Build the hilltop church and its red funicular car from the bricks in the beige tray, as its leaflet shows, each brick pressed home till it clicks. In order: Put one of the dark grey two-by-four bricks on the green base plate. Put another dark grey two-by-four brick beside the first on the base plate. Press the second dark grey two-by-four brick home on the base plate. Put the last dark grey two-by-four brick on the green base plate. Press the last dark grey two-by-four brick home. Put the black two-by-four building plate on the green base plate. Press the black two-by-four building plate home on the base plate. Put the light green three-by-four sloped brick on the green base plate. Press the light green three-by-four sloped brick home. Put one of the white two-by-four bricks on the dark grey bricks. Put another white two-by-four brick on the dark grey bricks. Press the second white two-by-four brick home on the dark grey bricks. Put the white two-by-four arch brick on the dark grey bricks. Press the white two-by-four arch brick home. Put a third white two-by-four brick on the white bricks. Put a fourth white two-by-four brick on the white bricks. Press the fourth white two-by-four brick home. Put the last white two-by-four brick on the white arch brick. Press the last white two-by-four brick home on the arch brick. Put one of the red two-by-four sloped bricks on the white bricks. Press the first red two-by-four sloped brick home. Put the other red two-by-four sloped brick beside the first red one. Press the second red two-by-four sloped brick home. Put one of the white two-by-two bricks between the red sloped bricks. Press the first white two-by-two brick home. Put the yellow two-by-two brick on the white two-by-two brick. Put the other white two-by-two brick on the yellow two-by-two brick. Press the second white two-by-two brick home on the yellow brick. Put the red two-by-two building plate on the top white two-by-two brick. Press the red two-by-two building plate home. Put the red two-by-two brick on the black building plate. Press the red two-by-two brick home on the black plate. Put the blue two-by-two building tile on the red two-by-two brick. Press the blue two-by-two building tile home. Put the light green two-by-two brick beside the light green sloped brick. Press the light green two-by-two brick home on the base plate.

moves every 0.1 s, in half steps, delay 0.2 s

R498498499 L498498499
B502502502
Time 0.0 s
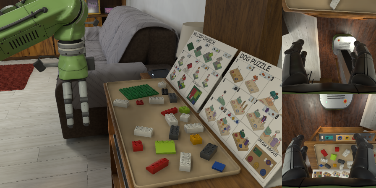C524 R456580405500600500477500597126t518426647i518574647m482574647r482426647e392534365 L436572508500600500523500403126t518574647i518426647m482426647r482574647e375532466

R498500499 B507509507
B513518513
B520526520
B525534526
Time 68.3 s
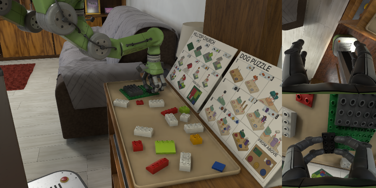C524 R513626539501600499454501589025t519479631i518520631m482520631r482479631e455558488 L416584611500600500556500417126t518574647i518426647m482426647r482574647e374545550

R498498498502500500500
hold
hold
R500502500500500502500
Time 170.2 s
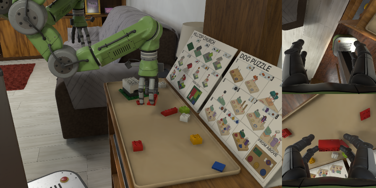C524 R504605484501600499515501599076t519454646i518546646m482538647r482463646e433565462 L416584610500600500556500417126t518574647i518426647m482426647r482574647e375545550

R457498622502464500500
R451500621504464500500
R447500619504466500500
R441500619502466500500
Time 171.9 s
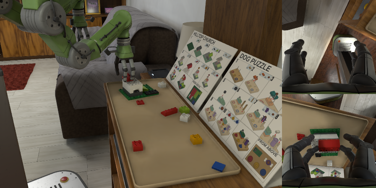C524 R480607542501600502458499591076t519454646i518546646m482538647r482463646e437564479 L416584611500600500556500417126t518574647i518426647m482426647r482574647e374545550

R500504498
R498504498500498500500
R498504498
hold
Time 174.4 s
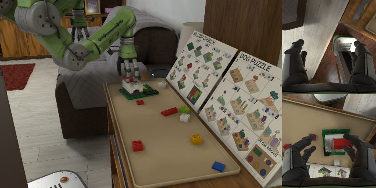C524 R483605530500600500458500591075t519455646i518546646m482548647r482452647e436564474 L416584610500600500556500417126t518574647i518426647m482426647r482574647e374545550

R498532492
R498538490
R498540490m500498503
R498538490m500494503
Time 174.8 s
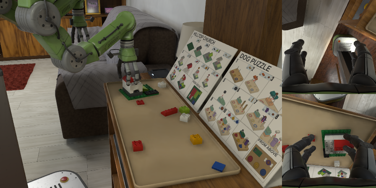C524 R483607530501600504457497590075t519455646i518546646m482549644r482452647e435565472 L416584610500600500556500417126t518574647i518426647m482426647r482574647e375545550

R498532492
R498504498m500494504
R498478502
R498476504m500494503
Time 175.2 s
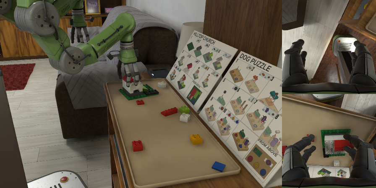C524 R484607530500600505458496590076t519454646i518546646m482550646r482452647e434566472 L416584610500600500556500417126t518574647i518426647m482426647r482574647e374546550

Rm500498501
Rm500502499
R496498496
R500498496498498500500m500501499r500502500
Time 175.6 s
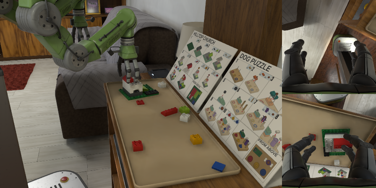C524 R483604530500600500458500591076t519454646i518546646m482545648r482452647e436564474 L416584610500600500556500417126t518574647i518426647m482426647r482574647e374545550

R508494488500490500500
R518488476500476502500
R534486454500456504500
R549488433500438506500
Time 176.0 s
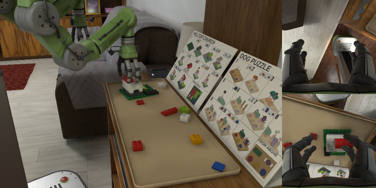C524 R485603528499600500449500586076t519454646i518546646m482546647r482454647e436563473 L416584611500600500556500417126t518574647i518426647m482426647r482574647e374545550

R557492419500426506500
R561500415498418506500
R563510415496416506500
R563520417496416506500
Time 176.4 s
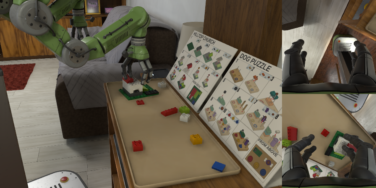C524 R497601511494600499412496548076t519454646i518546646m482546647r482454647e439558470 L416584610500600500556500417126t518574647i518426647m482426647r482574647e374545550

R563534415494418504500e524482492 Le500502500
R561542415494418502500
R559542421494422502500
R553538427494428500500
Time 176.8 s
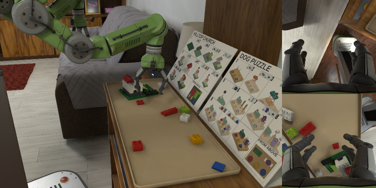C524 R511608493492599492401491487076t519454646i518546646m482546647r482454647e445554468 L416584611500600500556500417126t518574647i518426647m482426647r482574647e374546550

R537528448496446498500
R524516468496468498500
R510506486496484498500
hold
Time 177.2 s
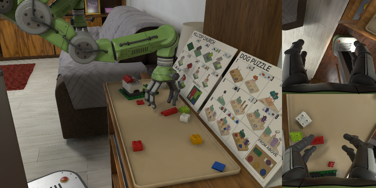C524 R520614481496599486414489449076t519454646i518546646m482546647r482454647e449554467 L416584610500600500556500417126t518574647i518426647m482426647r482574647e374546550

R498500500500500498500
hold
hold
R502516498
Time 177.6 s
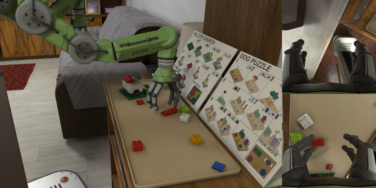C524 R520615480497599486415489448076t519454646i518546646m482546647r482454647e449554467 L416584610500600500556500417126t518574647i518426647m482426647r482574647e374546550

R502532498
R502526498
R498514498
R488504496
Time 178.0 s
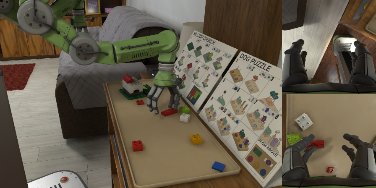C524 R521620480496599485415489448076t519454646i518546646m482546647r482454647e449556467 L416584610500600500556500417126t518574647i518426647m482426647r482574647e374546550

R476502492
R464502488
R456502484
R462500486
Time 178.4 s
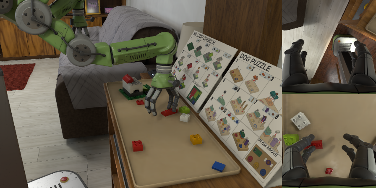C524 R517620479497599486415490448076t519454646i518546646m482546647r482452647e445557466 L416584611500600500556500417126t518574647i518426647m482426647r482574647e374546550

R472498490r500502500
R488490496r500501500
R500480500
R502472502
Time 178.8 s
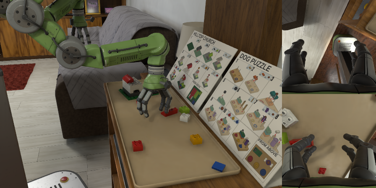C524 R511619477497599486415490448076t519454646i518546646m482546647r482454647e439557464 L416584610500600500556500417126t518574647i518426647m482426647r482574647e374546550

R500470500
R500480498
hold
hold
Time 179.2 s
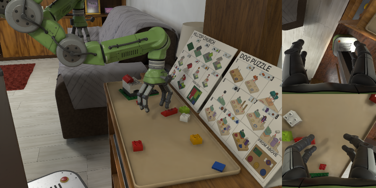C524 R512614477497599486415490448076t519454646i518546646m482546647r482454647e440556464 L416584610500600500556500417126t518574647i518426647m482426647r482574647e374546550

hold
hold
R516498504
R534498508
R542500510
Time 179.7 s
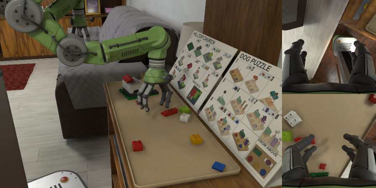C524 R513614478497599485415489448076t519454646i518546646m482546647r482454647e441556465 L416584610500600500556500417126t518574647i518426647m482426647r482574647e374546550

R540504510
R524502506
hold
hold
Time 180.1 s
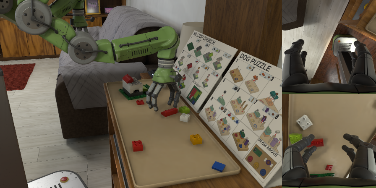C524 R521615480496599485415489448076t519454646i518546646m482546647r482454647e449554467 L416584611500600500556500417126t518574647i518426647m482426647r482574647e374546550

hold
R496516500
R498532500
R498526500
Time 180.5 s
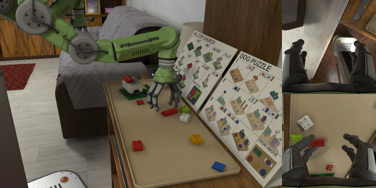C524 R521617480497599485415489448076t519454646i518546646m482546647r482454647e449555467 L416584610500600500556500417126t518574647i518426647m482426647r482574647e374546550

R496514498500498498500
R488504496
R476502492500500500500
R466500488r500501500
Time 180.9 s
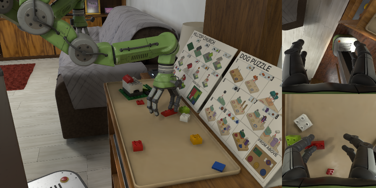C524 R520620479498599485416490447076t519454646i518546646m482546647r482453647e447556466 L416584610500600500556500417126t518574647i518426647m482426647r482574647e374546550

R460500486
R464500488
R474498490
R488490496
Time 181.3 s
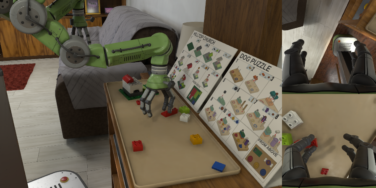C524 R513620477497599486416490447076t519454646i518546646m482546647r482454647e440558464 L416584610500600500556500417126t518574647i518426647m482426647r482574647e374546550

R500478500
R502472500
R500472500
R500480500
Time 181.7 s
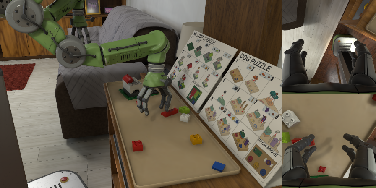C524 R512616477497599485416490447076t519454646i518546646m482546647r482454647e439557464 L416584610500600500556500417126t518574647i518426647m482426647r482574647e375546550

hold
hold
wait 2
R504500500502500502500t500502500i500498500m500498499r500502500
R510500504506500506500t500504500i500494500m500496499r500505500
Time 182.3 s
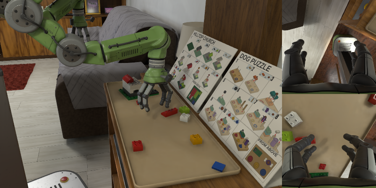C524 R512614477497599485416490447076t519454646i518546646m482546647r482454647e440556464 L416584610500600500556500417126t518574647i518426647m482426647r482574647e374546550

R520498510514498512500t500501500i500498500m500499500r500502500
R530500514520498516500
R536502516520498518500
R534504516520498516500
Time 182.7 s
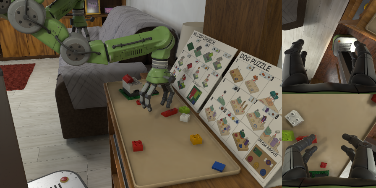C524 R515614479491599492417488446070t519457646i518543646m482544646r482457647e448554465 L416584610500600500556500417126t518574647i518426647m482426647r482574647e374546550

R524506510516500512500
R512508504510500506500
R504504502504500502500
hold
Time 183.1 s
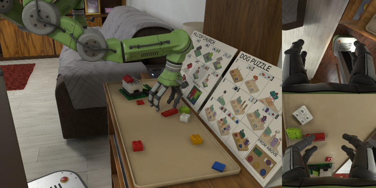C524 R521616482479598505419486443071t519456646i518543646m482544647r482457647e459551465 L416584610500600500556500417126t518574647i518426647m482426647r482574647e374546550

hold
hold
R500510502
R498520502
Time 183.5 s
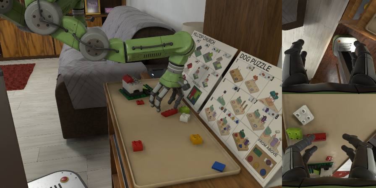C524 R522616482479598506419486443071t519456646i518543646m482544647r482457647e459551465 L416584610500600500556500417126t518574647i518426647m482426647r482574647e374546550

R498520502
R498514500
R498506500
R496502500
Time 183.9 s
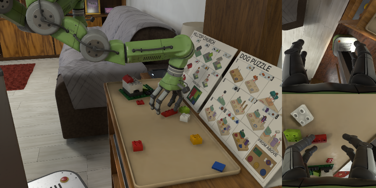C524 R522620483479598506419486443071t519456646i518543646m482544647r482457647e459553466 L416584610500600500556500417126t518574647i518426647m482426647r482574647e374546550

R492500506
R484500512
R474498520
R468498522500498500500
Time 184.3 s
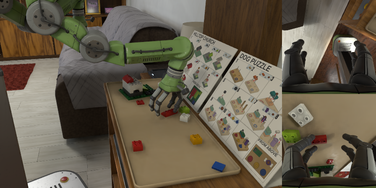C524 R521621484479598506419486443071t519456646i518543646m482544647r482457647e458553466 L416584610500600500556500417126t518574647i518426647m482426647r482574647e374546550

R472498520
R480498516
R490492506
R500484498
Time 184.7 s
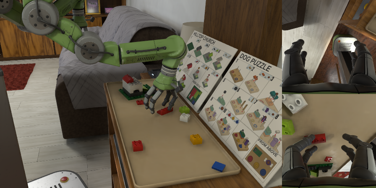C524 R515621488479598506419486443071t519456646i518543646m482544647r482457647e453555467 L416584610500600500556500417126t518574647i518426647m482426647r482574647e374546550

R502476496
R500472498
R498482500
hold
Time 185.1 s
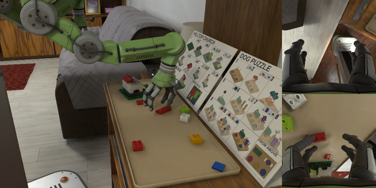C524 R515617488479598506419486443071t519456646i518543646m482544647r482457647e453553466 L416584610500600500556500417126t518574647i518426647m482426647r482574647e374546550

hold
hold
R502498500498500496500t500498500i500503500m500502500r500497500
R506498502492498490500
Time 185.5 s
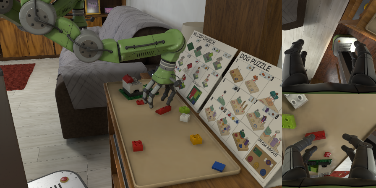C524 R515615488479598506419486443071t519456646i518544646m482544647r482457647e453553467 L416584610500600500556500417126t518574647i518426647m482426647r482574647e374546550

R510498506484494480500r500498500
R516498508478492472500
R518498510476492468500
R520500510474492466500
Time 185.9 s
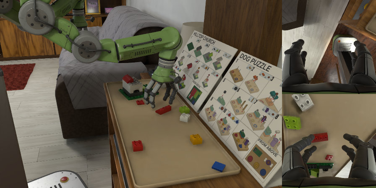C524 R518615489492600494420490441076t519454646i518546646m482546647r482454647e450554468 L416584610500600500556500417126t518574647i518426647m482426647r482574647e374546550

R520508510474490466500
R518514510478492468500
R514514506484494476500
R508512502490496486500
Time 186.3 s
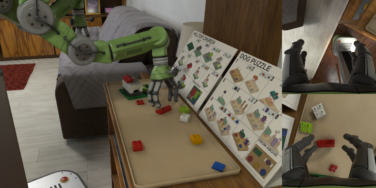C524 R524617491517595475422498437076t519454646i518546646m482546647r482454647e444558470 L416584610500600500556500417126t518574647i518426647m482426647r482574647e374546550

R504506500494498492500
hold
hold
hold
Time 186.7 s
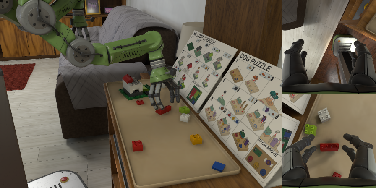C524 R525619491524592471423500436076t519454646i518546646m482546647r482454647e443559471 L416584610500600500556500417126t518574647i518426647m482426647r482574647e374546550

R496508498502500500500
R496518500
R498520500
R498514500
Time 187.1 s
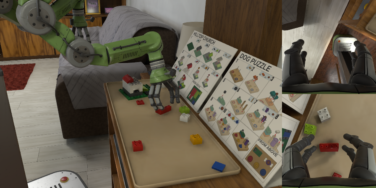C524 R525621491524593471423500436076t519454646i518546646m482546647r482454647e443559471 L416584610500600500556500417126t518574647i518426647m482426647r482574647e374546550

R498508498
R498504498
R498502498
hold
